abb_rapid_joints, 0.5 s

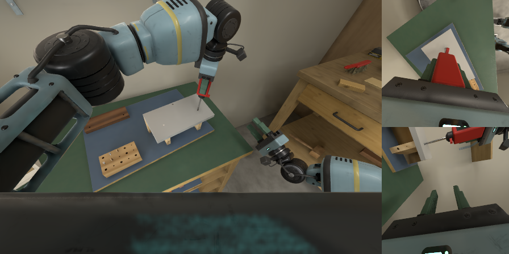R joints 64 65 -103 109 -92 -52 -117, 469 -249 154, 84 51 19, -17 -9 98, 40. L joints 108 -8 -91 52 87 -94 -44, 544 -49 282, 18 11 -98, -96 23 -15, 42. Torso joints 512. Base. Head 0 50. Camera 94 0 583, 64 0 -76, 0 -100 0
T_ROB_R: MoveAbsJ [63.8,65.4,-102.8,109.0,-91.6,-51.9,-116.6], vmax, fine, tool0;
T_ROB_R: g_MoveTo 39.9;
T_ROB_L: MoveAbsJ [108.5,-7.5,-91.0,52.3,86.8,-94.4,-43.5], vmax, fine, tool0;
T_ROB_L: g_MoveTo 41.8;
Set_torso [512.0];
Set_base [0.0,0.0,0.0];
Set_head [-0.1,50.0];

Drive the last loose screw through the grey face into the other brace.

T_ROB_R: MoveAbsJ [64.1,65.3,-102.6,108.9,-91.5,-51.7,-116.6], vmax, fine, tool0;
T_ROB_L: MoveAbsJ [107.4,-7.5,-91.3,51.8,86.6,-93.6,-44.7], vmax, fine, tool0;
T_ROB_L: g_MoveTo 32.0;
Set_torso [511.0];
